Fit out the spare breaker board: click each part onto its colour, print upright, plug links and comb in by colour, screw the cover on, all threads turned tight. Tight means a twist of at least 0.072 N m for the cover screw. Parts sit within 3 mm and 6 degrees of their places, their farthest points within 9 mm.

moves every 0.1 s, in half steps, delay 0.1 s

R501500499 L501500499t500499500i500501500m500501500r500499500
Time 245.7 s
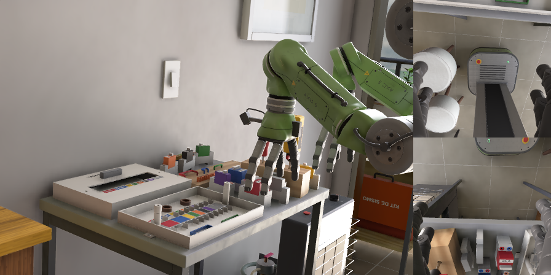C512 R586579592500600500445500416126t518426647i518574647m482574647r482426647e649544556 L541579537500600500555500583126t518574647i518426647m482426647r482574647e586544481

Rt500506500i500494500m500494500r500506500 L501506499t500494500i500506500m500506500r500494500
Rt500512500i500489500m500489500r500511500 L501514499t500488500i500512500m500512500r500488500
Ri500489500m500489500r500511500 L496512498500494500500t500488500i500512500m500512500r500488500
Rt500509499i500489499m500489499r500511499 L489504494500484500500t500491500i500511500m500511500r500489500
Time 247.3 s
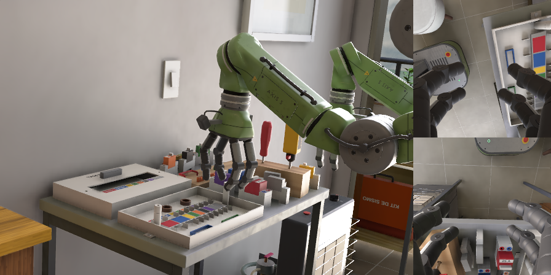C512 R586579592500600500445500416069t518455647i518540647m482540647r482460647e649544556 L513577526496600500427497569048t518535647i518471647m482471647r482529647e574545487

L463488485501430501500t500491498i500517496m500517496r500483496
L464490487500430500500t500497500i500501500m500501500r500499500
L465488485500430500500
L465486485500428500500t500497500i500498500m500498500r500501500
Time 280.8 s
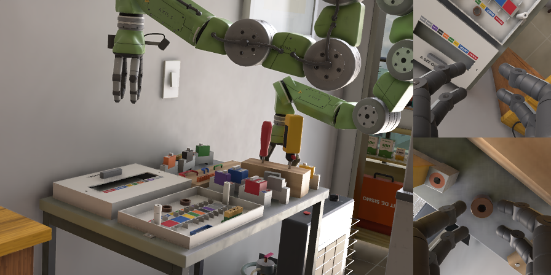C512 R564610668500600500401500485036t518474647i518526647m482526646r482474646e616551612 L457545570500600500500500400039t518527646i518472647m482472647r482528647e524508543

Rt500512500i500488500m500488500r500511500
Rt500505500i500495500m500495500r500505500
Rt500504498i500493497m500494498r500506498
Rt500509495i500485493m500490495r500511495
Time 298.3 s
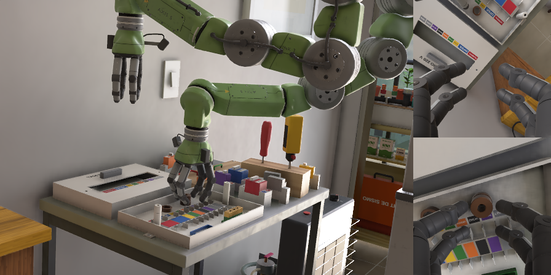C512 R497608586498600503578500562032t519476646i518524646m482524647r482476647e574535598 L457545570500600500500500400039t518527646i518472647m482472647r482528647e524508543

hold
R503498500
hold
Rt500502500i500498500m500497500r500503500
Rt500507500i500492500m500492500r500509500
Rt500503500i500498500m500498500r500502500
Rt500504499i500493498m500493498r500507498
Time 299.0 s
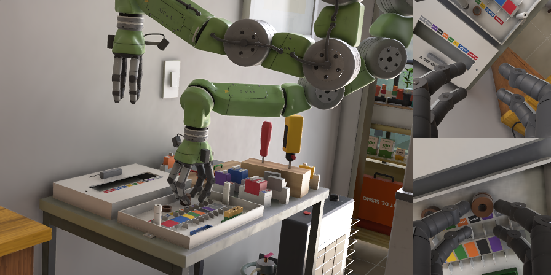C512 R497608586498600503578500562024t519481646i518520646m482520647r482481647e574535598 L457545570500600500500500400039t518527646i518472647m482472647r482528647e524508542

Rt500508497i500486495m500486495r500513495
Rt500514495i500479492m500479492r500521492
Ri500482493m500484493r500517493
Rt500514495i500482493m500490496r500510496
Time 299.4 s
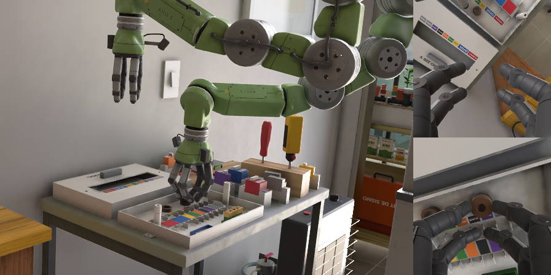C512 R497608586498600503578500562020t519482646i518518645m482506642r482494642e574535598 L457545570500600500500500400039t518527646i518472647m482472647r482528647e524508542

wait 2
R503504500t500520491i500472487m500484492r500516492
R506510500t500525488i500465482m500478487r500523487
R506512500t500525487i500464481m500477486r500523486
R507516502t500525488i500463481r500523486
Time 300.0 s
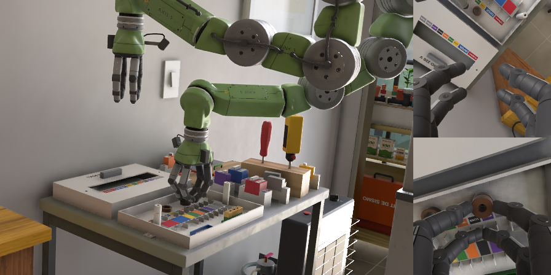C512 R497609586497600503578500562018t519484645i518518645m482505642r482495642e574535598 L457545570500600500500500400039t518527646i518472647m482472647r482528647e524508542

R508522500
R510526502
R510530502
R510528502
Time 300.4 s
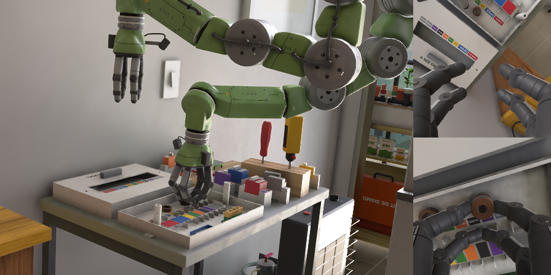C512 R497610586497600503578501562018t519484645i518518645m482504640r482495642e574535598 L457544570500600500500500400039t518527646i518472647m482472647r482528647e524508543

R510528502
hold
Ri500463480m500480490r500524485
hold
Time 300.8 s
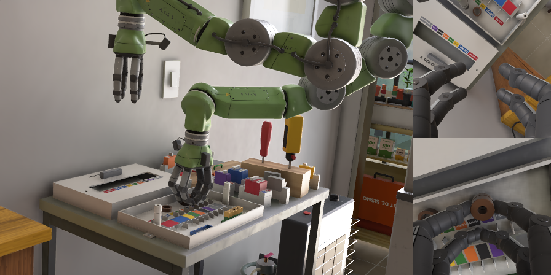C512 R497610586497600502578501562018t519484645i518518645m482503639r482494642e574535598 L457545570500600500500500400039t518527646i518472647m482472647r482528647e524508543

R510526502
R513532502
R514536504
R514536504
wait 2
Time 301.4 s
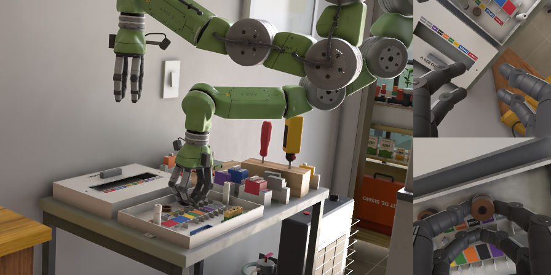C512 R497611586496600502578502562018t519484645i518518645m482502638r482495641e574536598 L457544570500600500500500400039t518527646i518472647m482472647r482528647e524508543

R514540504
R515546505
hold
hold
hold
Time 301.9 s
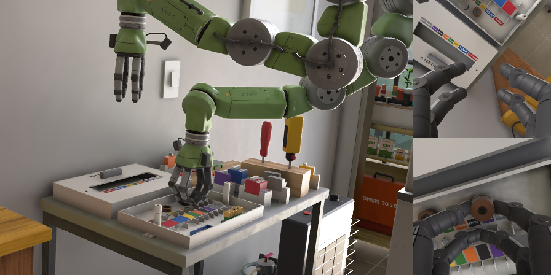C512 R497611586496600502578502562018t519484645i518518645m482502638r482495641e574536598 L458544570500600500500500400039t518527646i518472647m482472647r482528647e524508543

R510500502
R504462502
R497456500e499480499 Le500500500
R501470499t499527487i500465481
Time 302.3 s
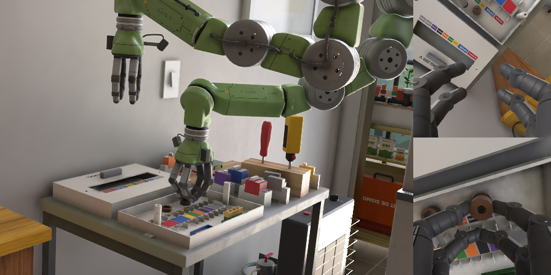C512 R496605586498600502578500562018t519483646i518517645m482502639r482494642e574534598 L456545570501600500500500400039t518527646i518472647m482472647r482528647e524508543

R510490499
hold
hold
hold
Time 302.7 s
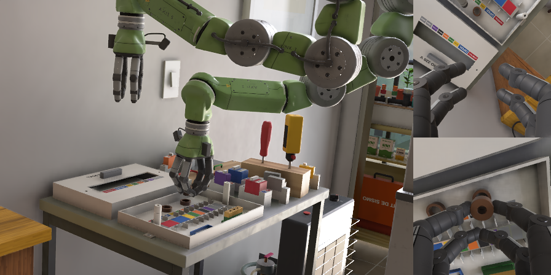C512 R497604586498600503578500562018t518483646i518517646m482502640r482493643e575533598 L457544570500600500500500400039t518527646i518472647m482472647r482528647e524508543

hold
hold
hold
hold
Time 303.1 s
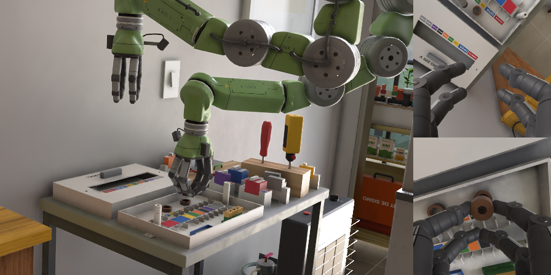C512 R497604586498600503578500562018t518483646i518517646m482502640r482493643e574533598 L456545570500600500500500400039t518527646i518472647m482472647r482528647e524508543

R504500502
R504500502
hold
hold
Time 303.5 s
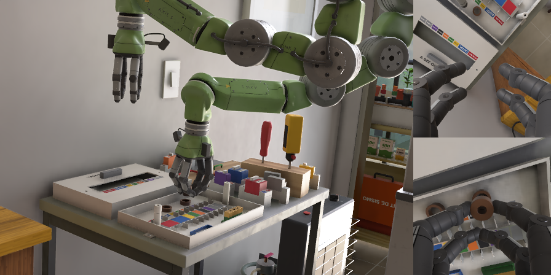C512 R497604587498600503578500562018t518483646i518517646m482502640r482493643e575533598 L457545570500600500500500400039t518527646i518472647m482472647r482528647e524508543

R503502500498500504500t501526487i499464480r500526484
R504504502495500507500
R504510502
R506514500
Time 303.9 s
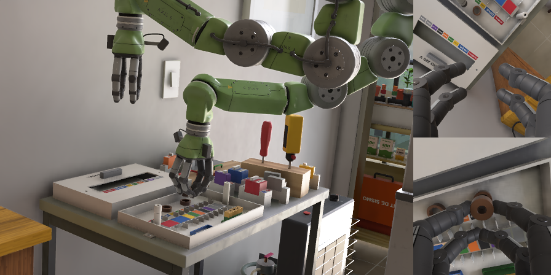C512 R497606587495600501578503562018t519483646i518517646m482502640r482493643e577535599 L457545570500600500500500400039t518527646i518472647m482472647r482528647e524508543

R503512500
R501506499
R501506499
R503508500
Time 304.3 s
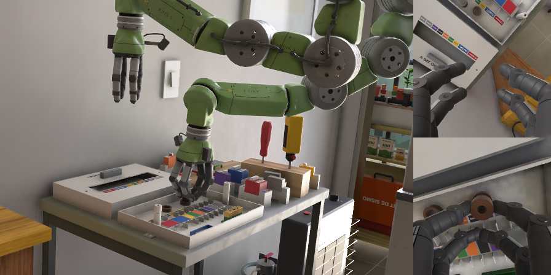C512 R497608586495600501578503562018t519483646i518517646m482502640r482493643e576535598 L457545570500600500500500400039t518527646i518472647m482472647r482528647e524508543

R504508502
R504510502
hold
R504508502500500500500
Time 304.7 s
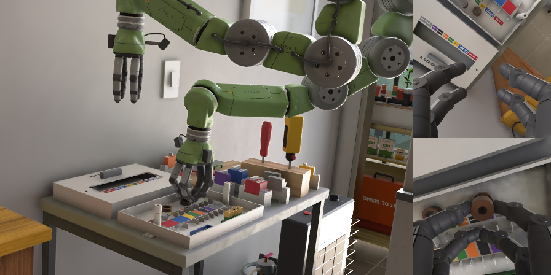C512 R497608586494600501578504562018t519484646i518518646m482502640r482493643e576535598 L457544570500600500500500400039t518527646i518472647m482472647r482528647e524508543

hold
R503508503
hold
R504502502
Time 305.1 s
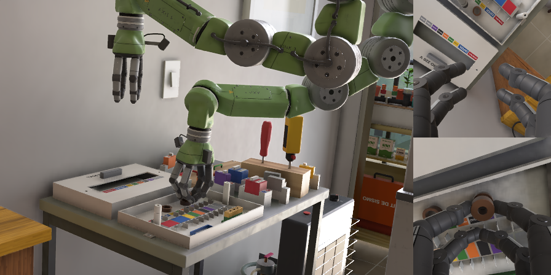C512 R497608586494600501578504562018t519484645i518518646m482502640r482493643e577536598 L457545570500600500500500400039t518527646i518472647m482472647r482528647e524508543

R504496502
R504492502
R504492502
hold
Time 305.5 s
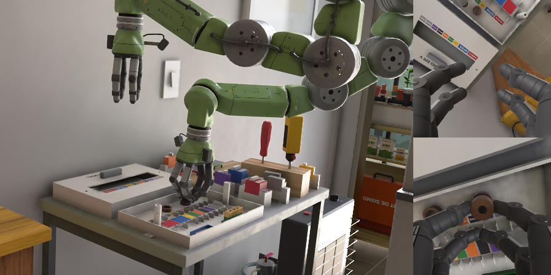C512 R497608587495600501578504562018t519483646i518518646m482502640r482493643e577536599 L456545570500600500500500400039t518527646i518472647m482472647r482528647e524508543

R504500502
R503504500
R503508500
R503508500
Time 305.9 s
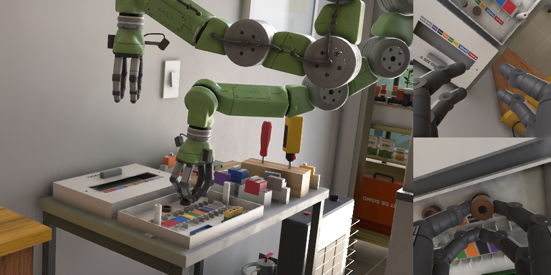C512 R497608587494600501578504562018t519484646i518518645m482502640r482493643e577536599 L457545570500600500500500400039t518527646i518472647m482472647r482528647e524508543

R504510502
hold
hold
hold
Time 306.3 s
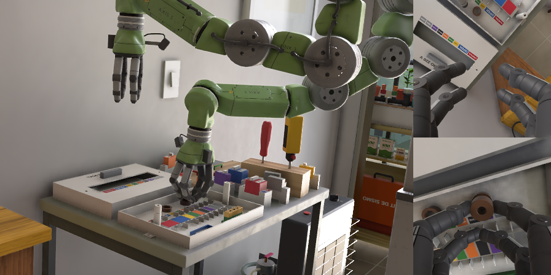C512 R497608586494600501578504562018t519483646i518518645m482502640r482493643e577536598 L457545570500600500500500400039t518527646i518472647m482472647r482528647e524508543

R504510502
R504508502
R505506503
R507504502
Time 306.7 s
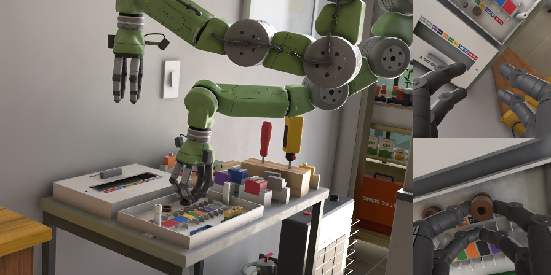C512 R497608587494600501578504562018t519483646i518517645m482502640r482493643e577536598 L457545570500600500500500400039t518527646i518472647m482472647r482528647e524508543

R506504500
R504502499
R503502500
R503500500
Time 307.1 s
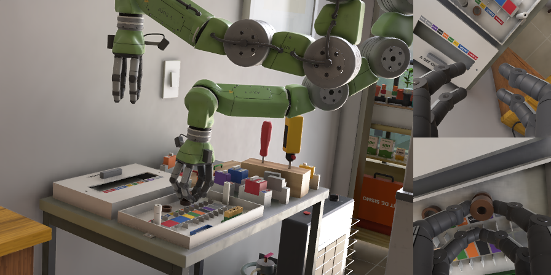C512 R497608586494600501578504562018t519483646i518517645m482502640r482493643e577536598 L457545570500600500500500400039t518527646i518472647m482472647r482528647e524508543

R501500501
hold
R501504501
hold
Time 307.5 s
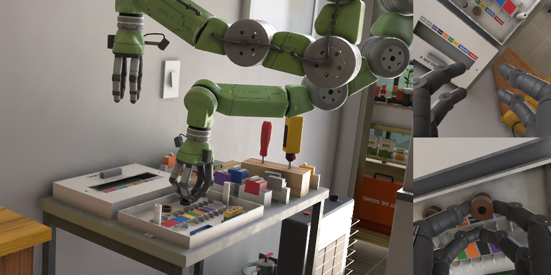C512 R497608586494600501578504562018t519483646i518517645m482502640r482493643e576535598 L457545570500600500500500400039t518527646i518472647m482472647r482528647e524508543

hold
R501504501
R501502504
R503502506
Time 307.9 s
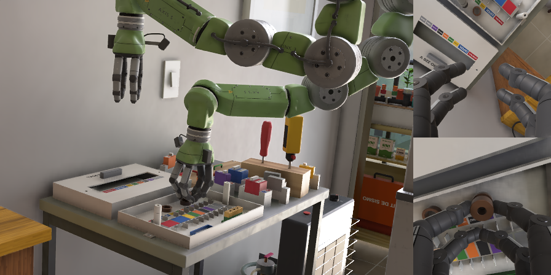C512 R497608587494600501578504562018t519483646i518517645m482502640r482493643e576535598 L457545570500600500500500400039t518527646i518472647m482472647r482528647e524508543

R504502504
R507500502
hold
R508500503
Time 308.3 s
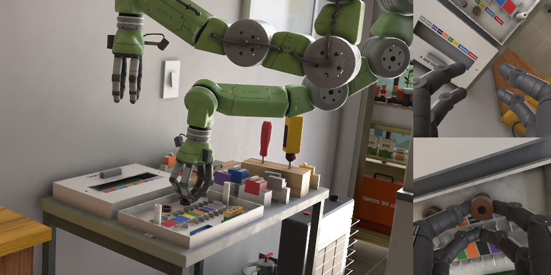C512 R497608587494600501578504562018t519483646i518517645m482502640r482493643e577536599 L456545570500600500500500400039t518527646i518472647m482472647r482528647e524508543

R508498500
R508500500
R504504502
R503506503
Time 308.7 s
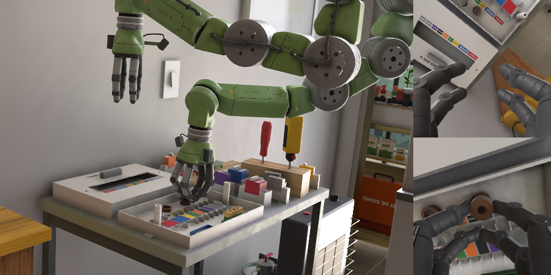C512 R498608587494600501578504562018t519483646i518517645m482502640r482493643e577536599 L457545570500600500500500400039t518527646i518472647m482472647r482528647e524508543

R504508502
R503506500
R503506500
R504506502497498500500
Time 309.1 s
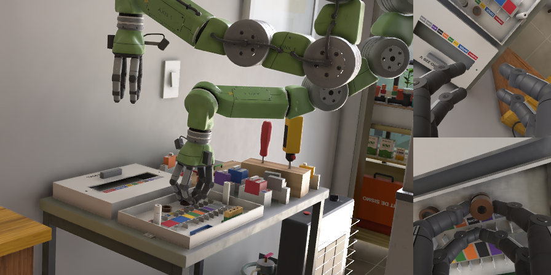C512 R497610586495600501578504562018t519483646i518517645m482502640r482493643e577536599 L457545570500600500500500400039t518527646i518472647m482472647r482528647e524508543

R504508502494498500500
R503508503493498498500
R504510502493498498500
R503512500492498497500
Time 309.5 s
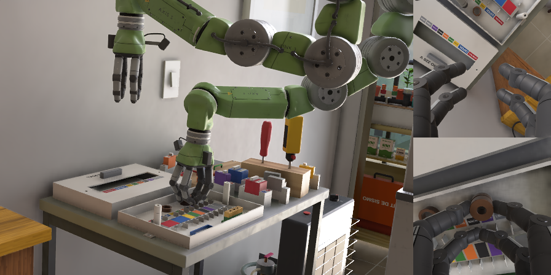C512 R497610587495600496577506563018t519483646i518517645m482502639r482493643e576536600 L457545570500600500500500400039t518527646i518472647m482472647r482528647e524508543

hold
R504510502496500498500
R506508500i500465482
hold
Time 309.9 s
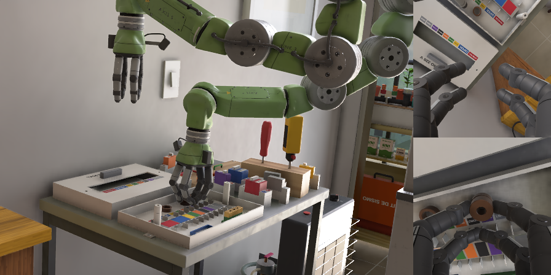C512 R497610587495600494577508563018t519483646i518517645m482502640r482493643e576536600 L457545570500600500500500400039t518527646i518472647m482472647r482528647e524508543

R500500500500500500500
hold
hold
R503500500
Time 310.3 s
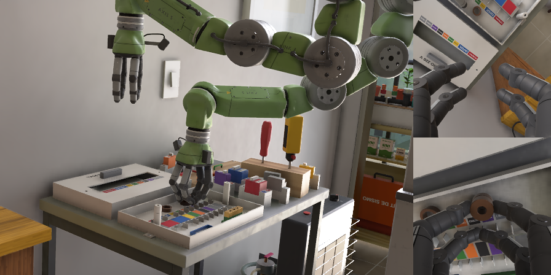C512 R497610587496600494577507563018t519483646i518517645m482502640r482493643e576536600 L457545570500600500500500400039t518527646i518472647m482472647r482528647e524508543

hold
hold
R503502500504500502500
R501502499511502503500
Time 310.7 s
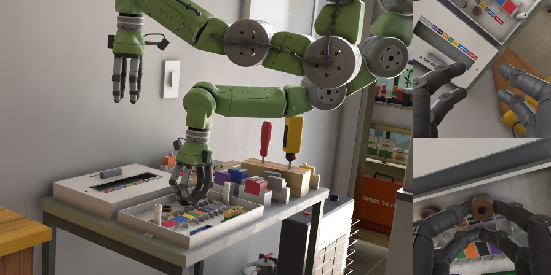C512 R497610587495600495577507563018t519483646i518517645m482502640r482493643e576536600 L457545570500600500500500400039t518527646i518472647m482472647r482528647e524508543

R501502499510502502500
R503500500506502500500
hold
hold
